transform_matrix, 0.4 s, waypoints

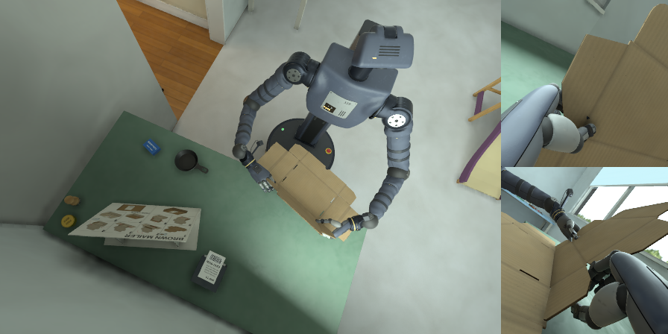R 508 -108 831, 23 59 -77, 28 72 63, 24, tips 15 27 124, 21 64 125, 4 67 125, -13 68 121, -28 70 109. L 579 159 876, -1 -95 -31, -100 1 -1, 0, tips 20 -43 122, 21 -55 127, 5 -51 125, -12 -49 120, -27 -49 108. Base. Camera 800 -135 1981, -27 -8 -96, -45 89 5
right matrix: -0.934 0.277 0.226 0.508 0.358 0.722 0.592 -0.108 0.001 0.634 -0.773 0.831; gripper: 0.024; thumb: 0.015 0.027 0.124; index: 0.021 0.064 0.125; middle: 0.004 0.067 0.125; ring: -0.013 0.068 0.121; little: -0.028 0.070 0.109
left matrix: -0.011 -1.000 -0.007 0.579 -0.306 0.010 -0.952 0.159 0.952 -0.009 -0.306 0.876; gripper: 0.000; thumb: 0.020 -0.043 0.122; index: 0.021 -0.055 0.127; middle: 0.005 -0.051 0.125; ring: -0.012 -0.049 0.120; little: -0.027 -0.049 0.108
base: 0.000 0.000 0.000

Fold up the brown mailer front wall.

right matrix: -0.788 0.476 0.390 0.507 0.615 0.607 0.503 -0.053 0.003 0.636 -0.771 0.831; gripper: 0.025; thumb: 0.015 0.026 0.125; index: 0.021 0.070 0.126; middle: 0.003 0.067 0.125; ring: -0.013 0.068 0.122; little: -0.028 0.069 0.110
left matrix: -0.001 -1.000 -0.015 0.577 -0.311 0.015 -0.950 0.155 0.950 0.004 -0.311 0.871; thumb: 0.020 -0.074 0.105; index: 0.019 -0.029 0.114; middle: 0.005 -0.041 0.119; little: -0.027 -0.048 0.108
base: 0.000 0.000 0.001
